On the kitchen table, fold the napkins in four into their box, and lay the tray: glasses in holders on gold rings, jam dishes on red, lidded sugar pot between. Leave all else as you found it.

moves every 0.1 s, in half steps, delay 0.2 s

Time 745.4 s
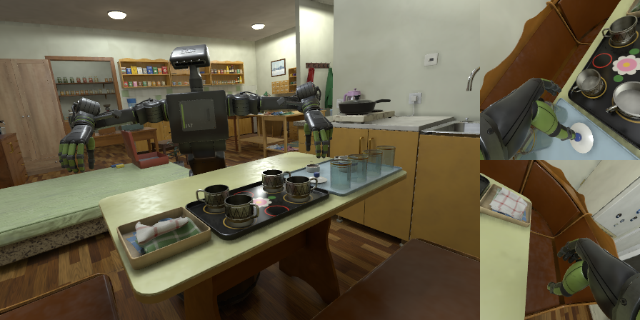C513 R374544445502599486513486402060t515510625i521584625m504585626r488584622l472587609e322516533 L565547461500600501485499599088t515505624i524402625m506401625r490460566l478461560e580511558

L552506486500496500500
L540508488
L527506492
L514504495
L507502499
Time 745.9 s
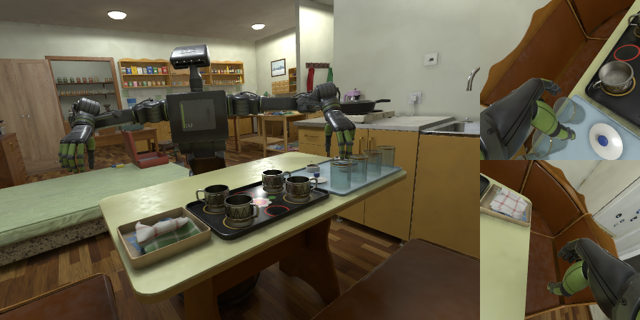C513 R375544445501599486513486402060t515510625i521584625m504585626r488584622l472587609e322515533 L579549457499600501482499598088t515505624i524402625m506401625r490460566l478461560e580511556

hold
hold
L498498501
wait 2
Le501492502
hold
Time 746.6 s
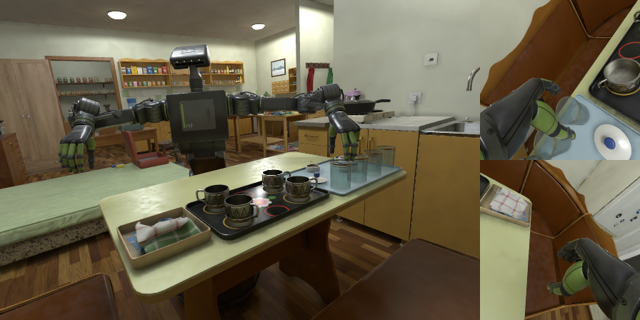C513 R375544445501599486513486402060t515510625i521584625m504585626r488584622l472587609e322515533 L581550456500600501482499598088t515505624i524402625m506401625r490460566l478461560e580512555

hold
hold
L498502501
L498508501
L498516501
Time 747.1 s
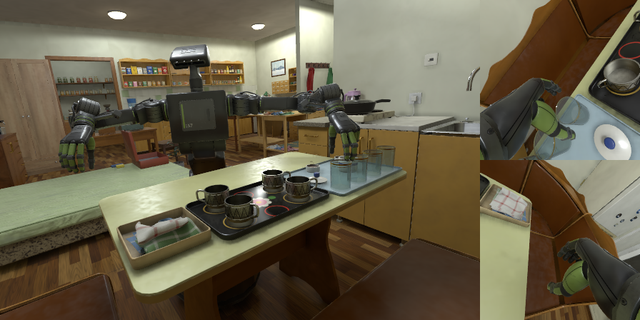C513 R375544445502599486513486402060t515510625i521584625m504585626r488584622l472587609e322515533 L581550456500600501482499598088t515505624i524402625m506401625r490460566l478461560e580511555

L500524503
L500530503
L500528503
L500520503
L500512503
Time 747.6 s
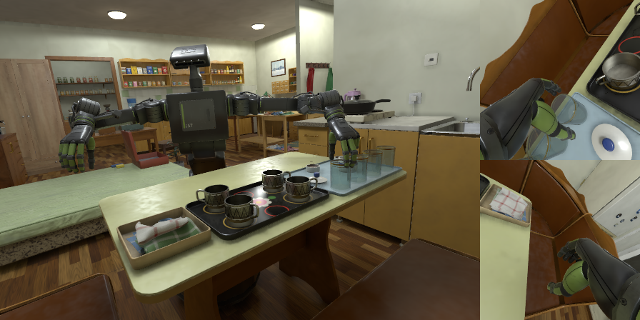C513 R375544445501599486513486402060t515510625i521584625m504585626r488584622l472587609e322515533 L581557456500600501482499598088t515505624i524402625m506401625r490460566l478461560e580512556

L498504501
hold
hold
Lt500495500i500505500m500505500
hold
Lt500495500i500505500m500505500
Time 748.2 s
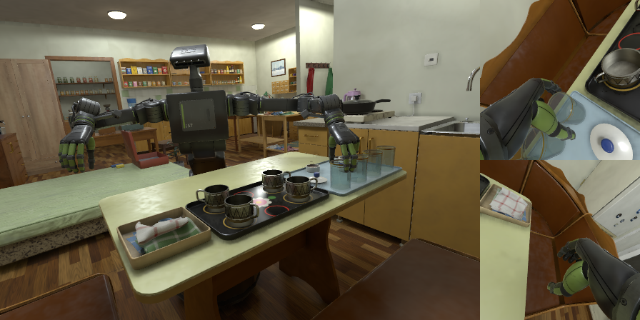C513 R375544445501599486513486402060t515510625i521584625m504585626r488584622l472587609e322515533 L581559456500600501482499598086t515504624i523403625m506402625r490460566l478461560e580513556

Lt500495500i500505500m500505500
Lt500495500i500505500m500505500
Lt500495500i500505500m500505500
Lt500495500i500505500m500505500
Lt500495500i500505500m500505500
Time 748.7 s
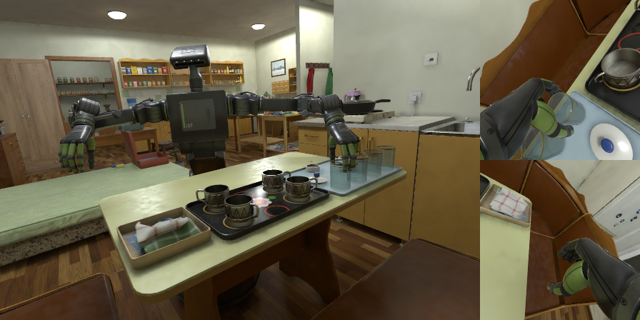C513 R375544445501599486513486402060t515510625i521584625m504585626r488584622l472587609e322515533 L581559456500600501482499598071t515496624i523411625m506410625r490460566l478461560e580513556

Lt500496500i500505500m500505500
Lt500499500i500501500m500501500
Lt500491500i500504500m500504499r500500499l501500499
Lt501481499i499508500m500507499r500500497l501500497
Lt501475497i499511499m500511498
Li499511499r500500497l501500497
Lt501476497i499513499m500513498r500500497l501499497
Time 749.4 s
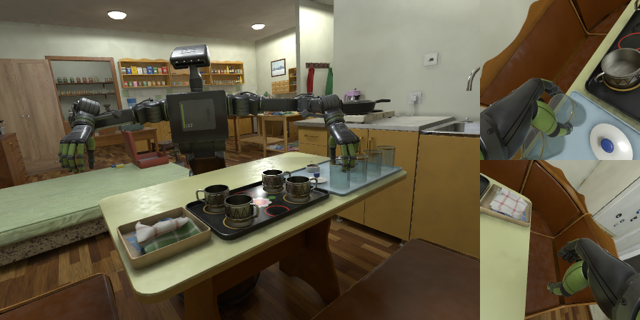C513 R375544445501599486513486402060t515510625i521584625m504585626r488584622l472587609e322515533 L581559456500600501482499598062t515491625i524415625m506415625r490460565l479461559e580513556

hold
Lr500500497l500500498
Lr500499497l500500498
hold
hold
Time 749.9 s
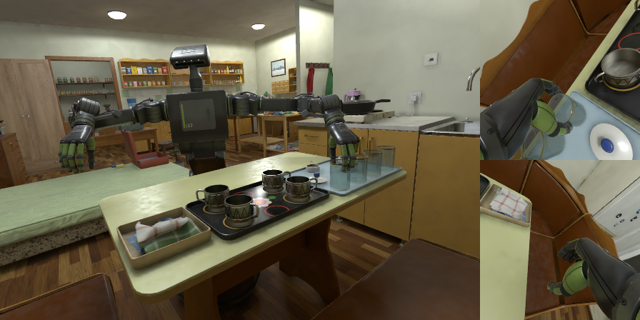C513 R375544445501599486513486402060t515510625i521584625m504585626r488584622l472587609e322515533 L581559456500600501482499598060t515490625i524416625m506415625r490460560l479461554e580513556

L500492503r500499498l500499499
L500486503
L498474501
L497464500r499499499l500499499
L494454500
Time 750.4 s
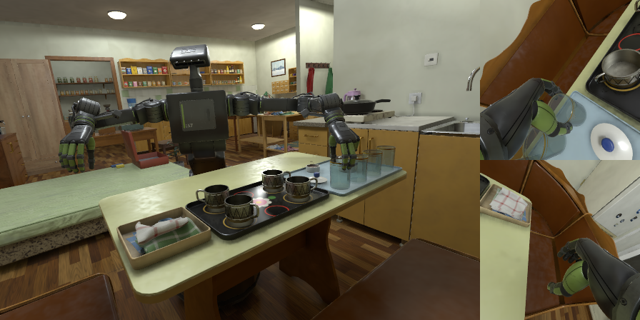C513 R375544445501599486513486402060t515510625i521584625m504585626r488584622l472587609e322515533 L581558457500600501482499598060t515491625i524416625m506415625r490459557l479460552e580512556

L492448499
L486444496
L479444492
L468450485
L460460482500502500500
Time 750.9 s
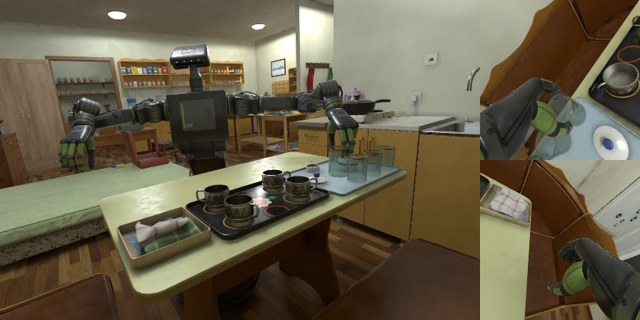C513 R375544445501599486513486402060t515510625i521584625m504585626r488584622l472587609e322515533 L579545456500600500482500598060t515491625i524416625m506415625r490458556l478459551e579511554

L449470475499506498500
L442480471499508498500
L434490467500508500500
L429494464500508500500e480498453
L427496463500508500500e479494455
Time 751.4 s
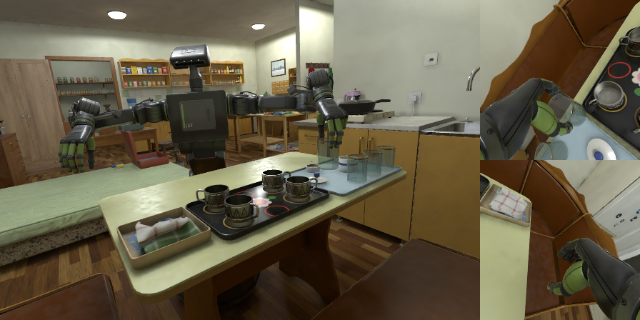C513 R375544445501599486513486402060t515510625i521584625m504585626r488584622l472587609e322515533 L565538448500600500486500599060t515491625i524416625m506415625r490458556l478459551e576510544

L429496464500508500500
L430498466498508501500
L431498464498508501500
L430498463499508498500
L430498463499508498500
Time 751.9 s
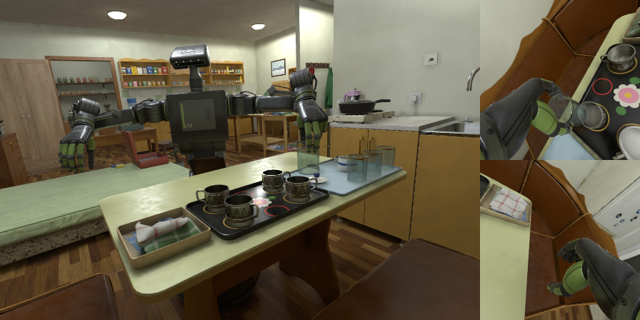C513 R374544445502599486513486402060t515510625i521584625m504585626r488584622l472587609e322515533 L546538437500600500494500600060t515491625i524416625m506415625r490458556l478459551e569510531

L431496464498508501500
L431496464498510501500
L429496464500510500500
L429496464499508498500
L429496464499508498500
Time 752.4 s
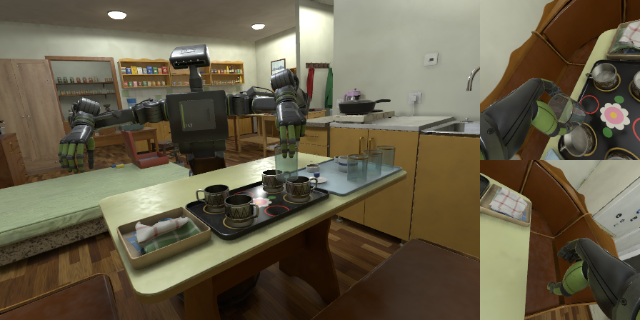C513 R374544445501599486513486402060t515510625i521584625m504585626r488584622l472587609e322515533 L527538427500600500502500600060t515491625i524416625m506415625r490458556l478459551e558510518

L429498464498508501500e449490457
L431498464498508501500
L436496466497508500500
L438500469499508498500
L447502472500506500500
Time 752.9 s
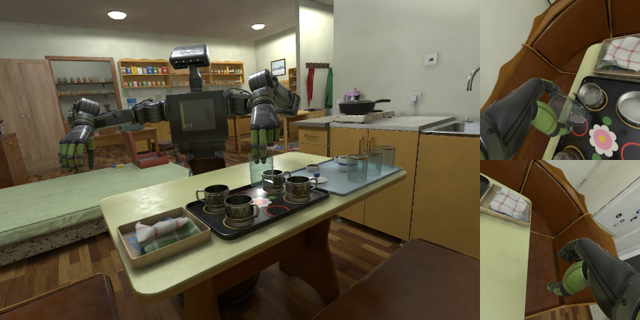C513 R374544445502599486513486402060t515510625i521584625m504585626r488584622l472587609e322515533 L508538416500600500510500600060t515491625i524416625m506415625r490458556l478459551e545509507

L453506477
L463508482498502501500
L473508487
L481508490
L489506494
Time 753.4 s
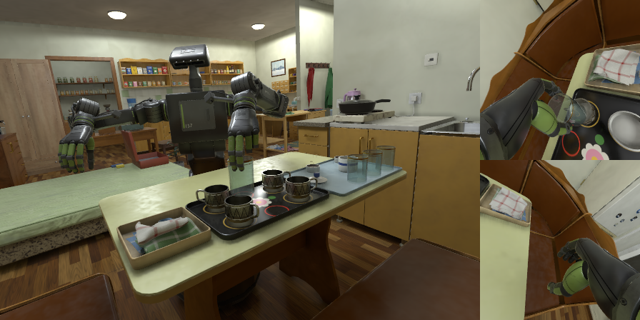C513 R374544445502599486513486402060t515510625i521584625m504585626r488584622l472587609e322515533 L497540410500600500513500599060t515491625i524416625m506415625r490458556l478459551e535508501

L495502497
hold
hold
hold
L501498502
hold
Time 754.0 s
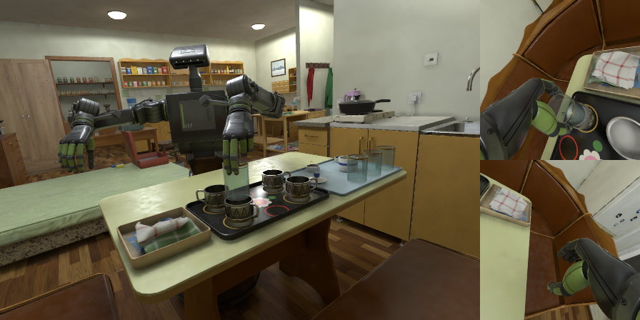C513 R374544445502599486513486402060t515510625i521584625m504585626r488584622l472587609e322515533 L494541409500600500513500599060t515491625i524416625m506415625r490458556l478459551e531509500

L500502503
L503506503
L503508503
L503508503
L501508502
L504508502
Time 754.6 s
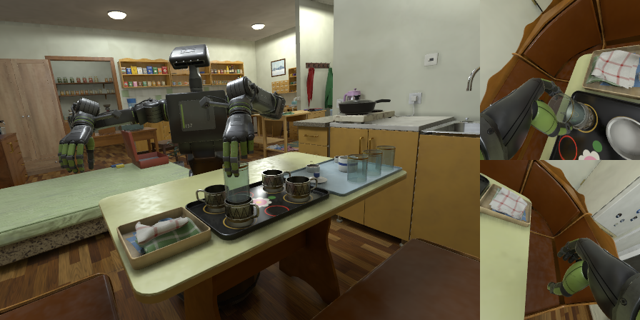C513 R374544445502599486513486402060t515510625i521584625m504585626r488584622l472587609e322515533 L494543409500600500513500599060t515491625i524416625m506415625r490458556l478459551e531510500

L503508503
L503510503
L501510502
L501508502
L503508503
